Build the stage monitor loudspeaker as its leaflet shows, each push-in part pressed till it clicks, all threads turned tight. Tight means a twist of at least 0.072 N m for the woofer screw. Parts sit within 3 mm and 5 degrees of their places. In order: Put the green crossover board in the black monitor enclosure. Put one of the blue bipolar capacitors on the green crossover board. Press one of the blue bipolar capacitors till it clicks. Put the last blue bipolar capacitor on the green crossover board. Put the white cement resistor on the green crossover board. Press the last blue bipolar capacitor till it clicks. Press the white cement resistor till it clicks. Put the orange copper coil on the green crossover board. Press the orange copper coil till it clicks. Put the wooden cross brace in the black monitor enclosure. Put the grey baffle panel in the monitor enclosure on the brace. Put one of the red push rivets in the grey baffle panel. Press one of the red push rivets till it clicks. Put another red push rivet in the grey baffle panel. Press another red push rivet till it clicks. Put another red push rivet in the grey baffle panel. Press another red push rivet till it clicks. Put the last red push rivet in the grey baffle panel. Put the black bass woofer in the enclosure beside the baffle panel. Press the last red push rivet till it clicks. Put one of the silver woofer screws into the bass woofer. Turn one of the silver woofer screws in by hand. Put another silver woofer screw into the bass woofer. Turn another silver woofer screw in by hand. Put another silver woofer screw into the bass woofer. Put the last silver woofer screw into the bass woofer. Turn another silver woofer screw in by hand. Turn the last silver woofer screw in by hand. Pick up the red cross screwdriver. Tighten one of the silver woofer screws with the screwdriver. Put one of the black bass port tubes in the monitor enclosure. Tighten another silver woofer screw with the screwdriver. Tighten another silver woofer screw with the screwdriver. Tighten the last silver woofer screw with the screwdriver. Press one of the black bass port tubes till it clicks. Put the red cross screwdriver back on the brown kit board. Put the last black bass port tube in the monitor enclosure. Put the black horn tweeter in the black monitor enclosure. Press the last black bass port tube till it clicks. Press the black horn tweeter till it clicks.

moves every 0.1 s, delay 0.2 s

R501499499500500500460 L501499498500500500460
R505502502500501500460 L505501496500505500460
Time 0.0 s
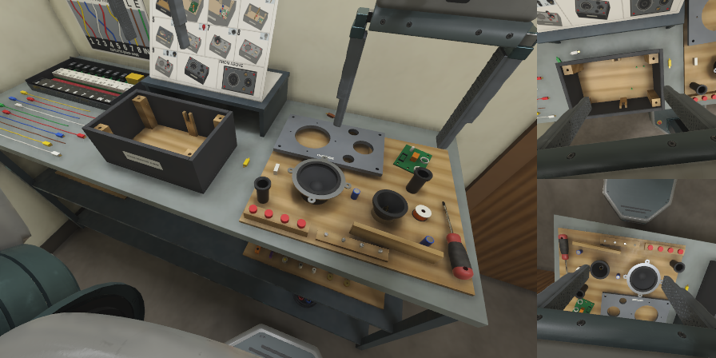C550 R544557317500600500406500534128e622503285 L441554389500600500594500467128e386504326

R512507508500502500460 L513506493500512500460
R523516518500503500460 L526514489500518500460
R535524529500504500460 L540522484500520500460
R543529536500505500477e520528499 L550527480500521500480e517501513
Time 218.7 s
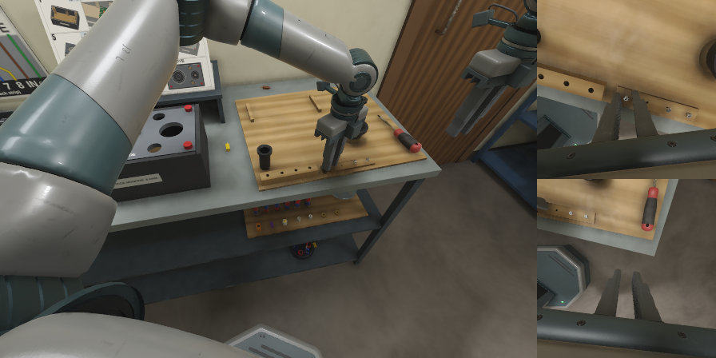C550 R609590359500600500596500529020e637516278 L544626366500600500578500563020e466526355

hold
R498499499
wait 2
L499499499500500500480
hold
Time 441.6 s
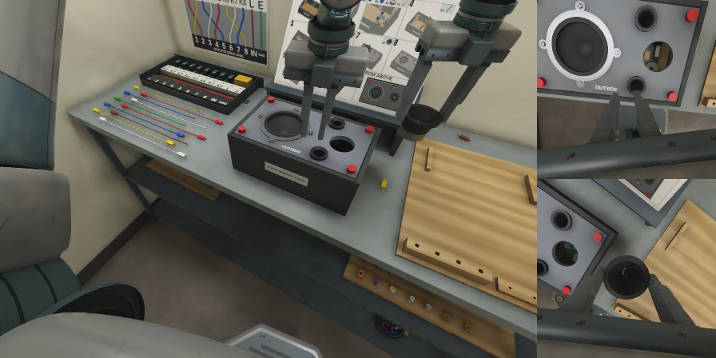C550 R580580358500600500600500494077e627510285 L523585351500600500597500476025e444492342

R438498504500508500500 L440511505e445512497
R441502503500508500500 L441510504e446513495
R447508502500508500500 L444510503e446521496
R465516501500507500500 L454509502e454527499
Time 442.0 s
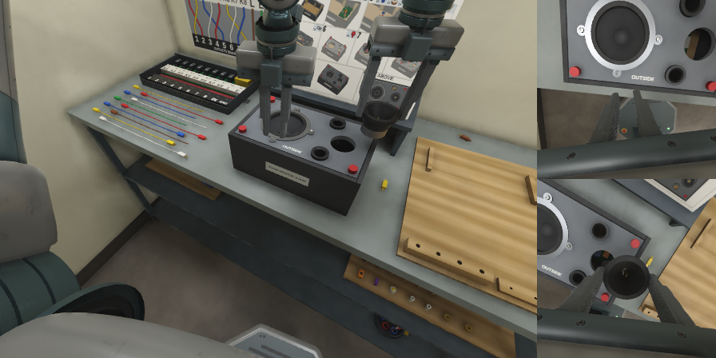C550 R558579359500600500599500485077e615506293 L502587353500600500597500476025e424494339

R483520500 L467507502e467524500
R497515499501503501500 L483503501
R502507498501501501500
hold
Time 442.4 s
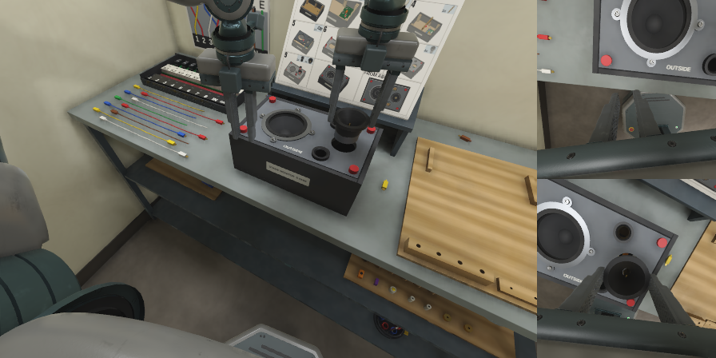C550 R547585360501600499597499477077e606506299 L487591354501600500597499476025e407501338

R501499498500500500500
R499499499
R499500499
R500504499
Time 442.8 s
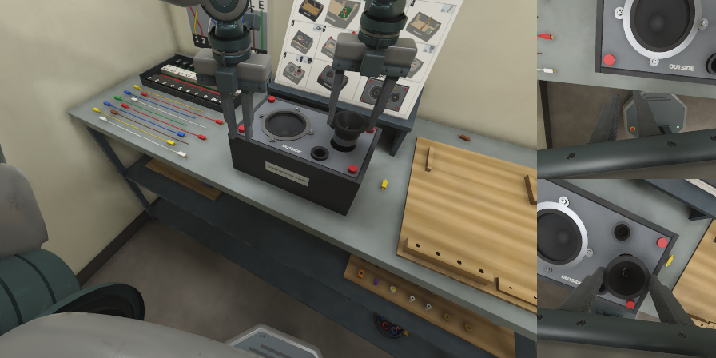C550 R547586360500600500597500476077e606507299 L486590354500600500597500476025e405502338

R500508498
R500510498
R500508499
R501507499
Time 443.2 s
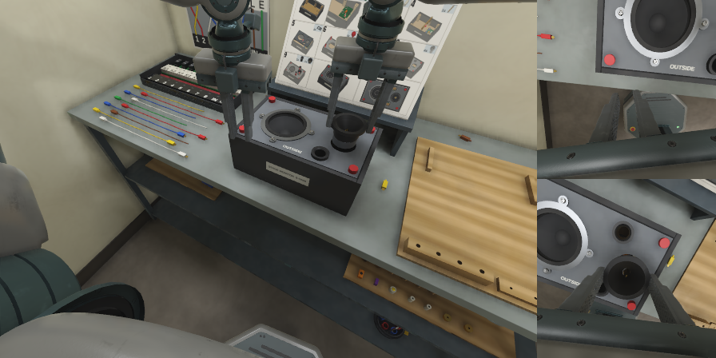C550 R547587360500600500597500476077e606508299 L486590354500600500597500476025e405502338

R501506499
R501504498
hold
hold
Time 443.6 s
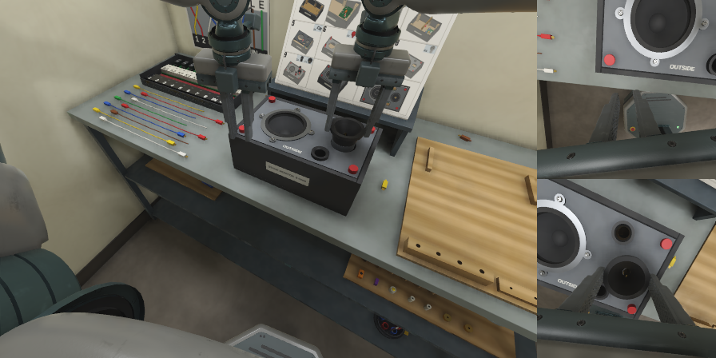C550 R547591360500600500597500476077e606510300 L486590354500600500597500476025e405502338

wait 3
R502498499
hold
hold
R501499498
hold
